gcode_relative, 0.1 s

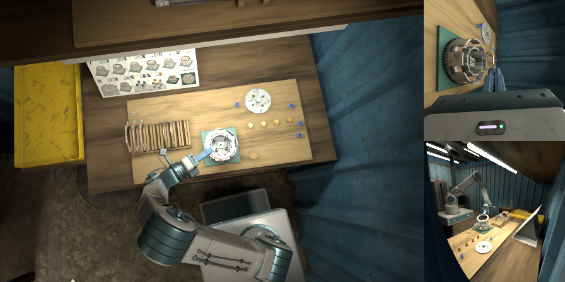R 433 96 145, 37 -89 -28, 7 -28 96, 2. Base. Camera 284 122 1128, 18 -5 -98, -23 -97 0

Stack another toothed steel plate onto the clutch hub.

G91 G1 X1.4 Y-1.2 Z-5.4 A-1.7 B-0.1 C0.4 S0.2
